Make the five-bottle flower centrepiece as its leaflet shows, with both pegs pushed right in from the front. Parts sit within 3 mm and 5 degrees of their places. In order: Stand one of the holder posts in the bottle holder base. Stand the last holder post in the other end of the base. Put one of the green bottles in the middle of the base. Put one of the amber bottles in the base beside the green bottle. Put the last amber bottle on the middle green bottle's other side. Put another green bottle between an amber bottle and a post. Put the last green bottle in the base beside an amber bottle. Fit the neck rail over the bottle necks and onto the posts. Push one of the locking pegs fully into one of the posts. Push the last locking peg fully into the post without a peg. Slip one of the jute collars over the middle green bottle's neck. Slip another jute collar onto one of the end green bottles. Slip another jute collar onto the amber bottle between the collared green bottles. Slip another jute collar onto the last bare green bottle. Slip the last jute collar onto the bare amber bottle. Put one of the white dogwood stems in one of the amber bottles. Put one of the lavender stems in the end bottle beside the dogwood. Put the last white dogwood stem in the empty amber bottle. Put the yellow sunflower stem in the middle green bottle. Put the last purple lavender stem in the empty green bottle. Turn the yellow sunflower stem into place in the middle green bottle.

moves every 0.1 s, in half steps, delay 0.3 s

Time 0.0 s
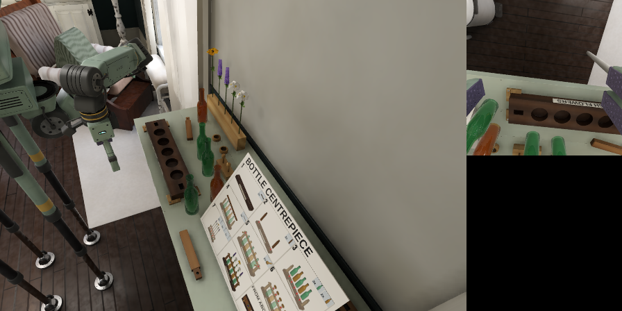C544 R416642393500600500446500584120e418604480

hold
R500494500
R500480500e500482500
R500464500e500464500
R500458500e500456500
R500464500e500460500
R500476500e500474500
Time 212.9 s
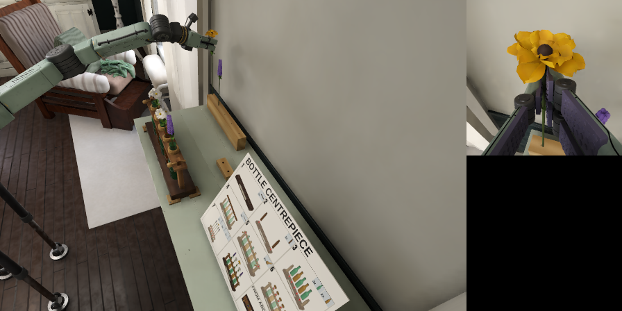C544 R483611534570541558564499423002e354613482

R455464399500508502500e456468509
R455466401498510502500
R455466401498510502500
R455468401498510500500
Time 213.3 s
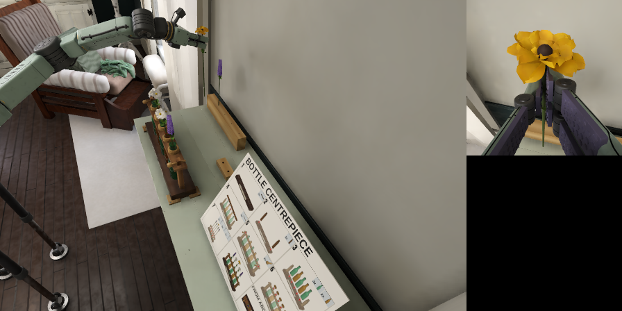C544 R473601513574540555560499420002e344609486

R457468401500510500500
R455466399500510502500
R457466401500510502500e498492498
R457466399500510500500e506498498
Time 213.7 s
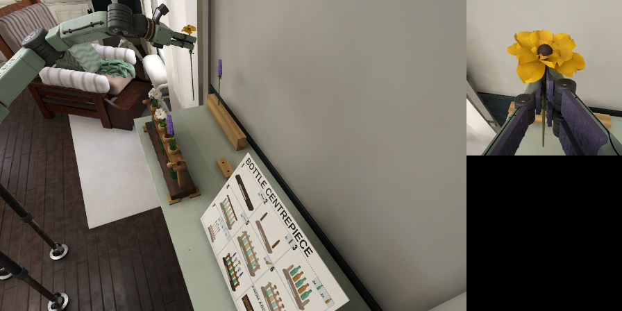C544 R464594493577540549554499416002e336603487

R455468399500510500500e503486492
R455466401500508502500e513486489
R458468405500506502500e529494488
R464480414498504500500
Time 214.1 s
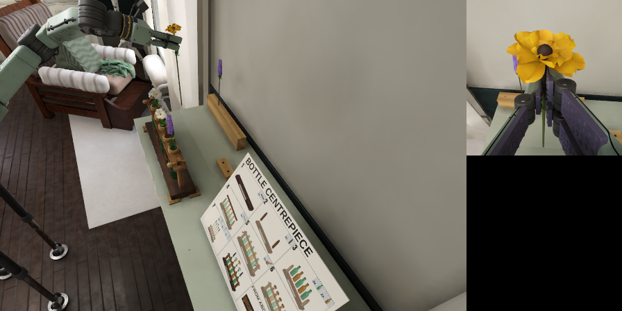C544 R456588474580540544549500413002e335601486

R469490428500504500500
R481506455
R491520479
R497518492
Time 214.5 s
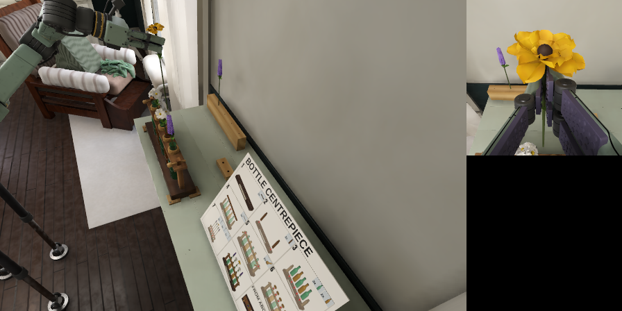C544 R445581452582540540544500410002e338598484

hold
R500500500
hold
hold
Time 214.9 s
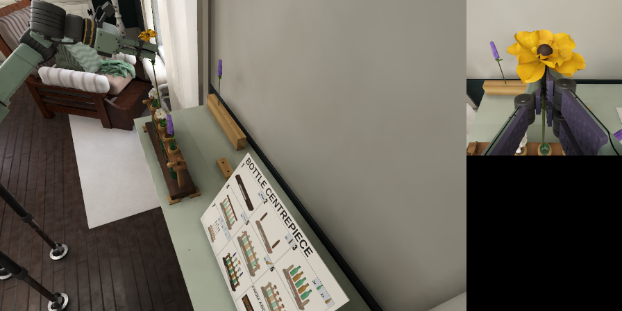C544 R443583445583540539543500410002e339597483

hold
R500508496
R500520494
R502538496
R502554500
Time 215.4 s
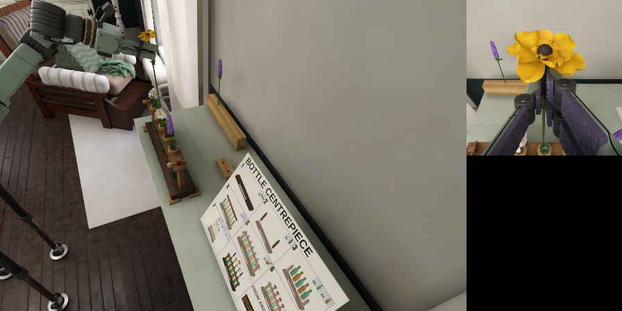C544 R443583445583541539543500410002e339597483

R500574500
R500590500
R500602500e491546519
R500606500e491544517
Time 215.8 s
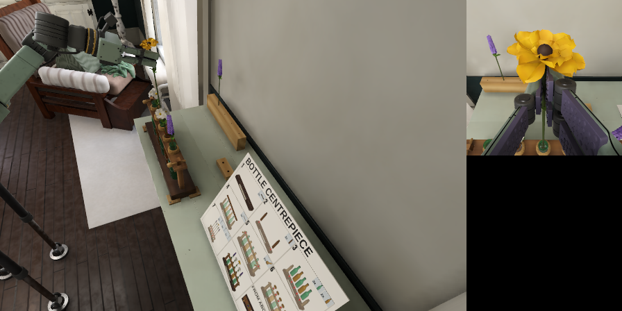C544 R443590444583540539543501410002e339601485

R500598500
R500582498
R500566500
R500550500
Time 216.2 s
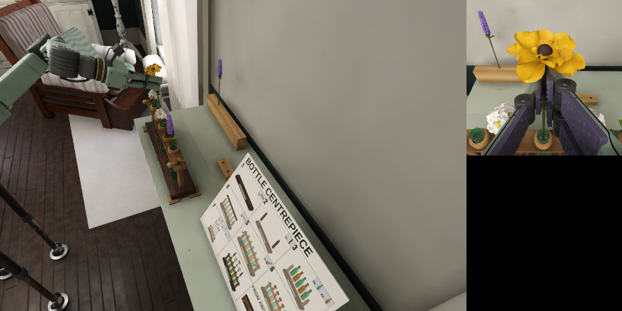C544 R443611445583540539543500410002e338610489

R498530500
R498518500
R500508500
hold
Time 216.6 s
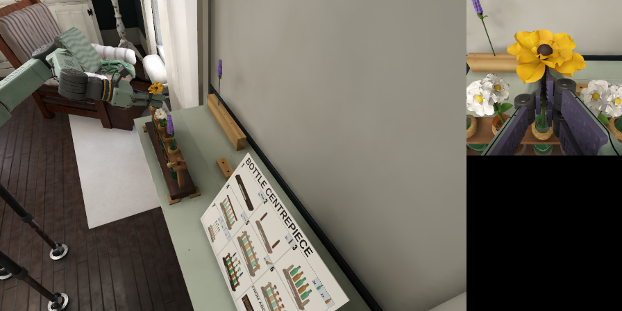C544 R443624444583540539543500410002e337617490

hold
R500500500498500500514
hold
hold
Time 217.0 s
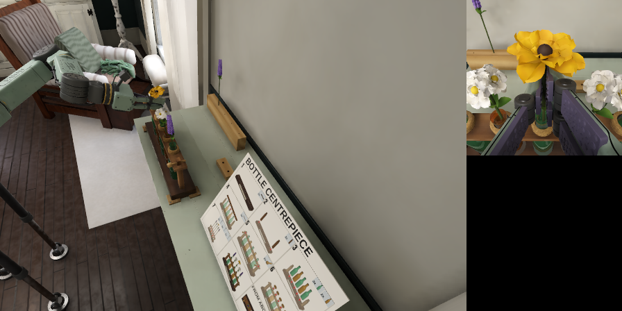C544 R443628444583540539543501410002e337618491

hold
hold
hold
R490500495
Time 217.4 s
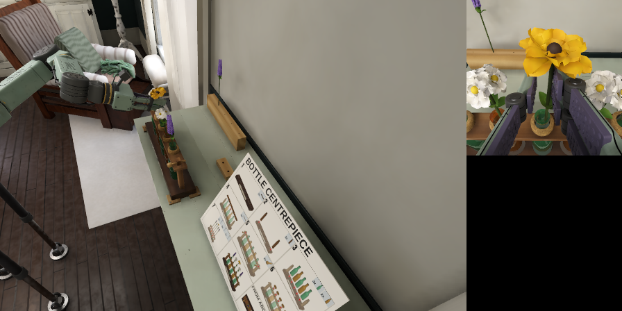C544 R443628444583541539543500410020e337619491

R471500486
R454500479
R448498475
R452482477500500500522
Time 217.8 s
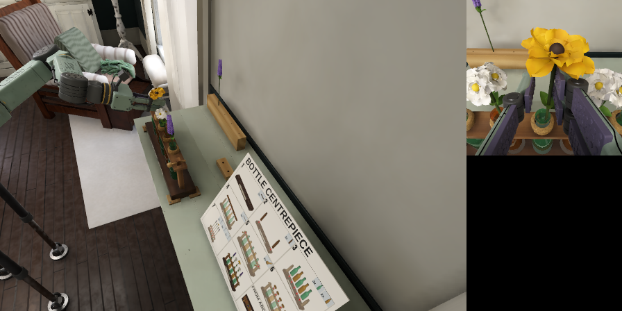C544 R441628444583541539542500409020e337619491

R463458482
R475432490
R490410497
R502406506
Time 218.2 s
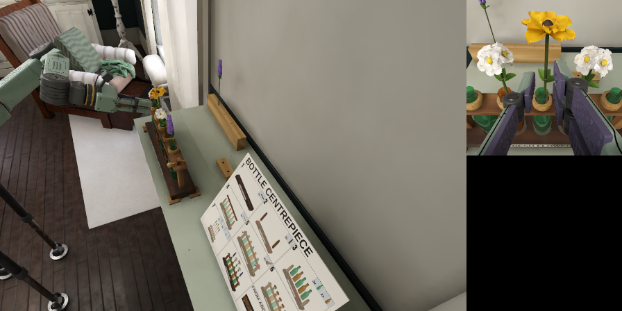C544 R431625439583540539542500409021e334617491

R511424519
R524446534
R534466552500500498500
R545488567
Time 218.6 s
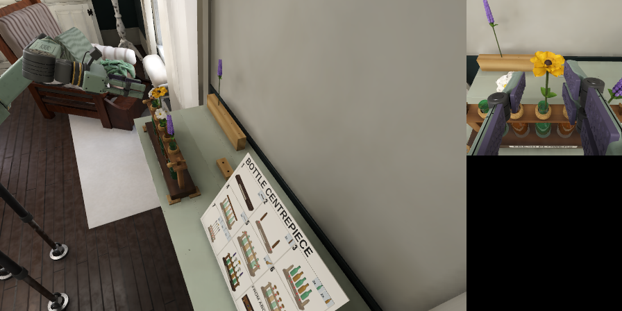C544 R429607439583541539542500409042e334609490

R552508581498500498500
R558522586
R558530590e489538511
R558532590e489536511
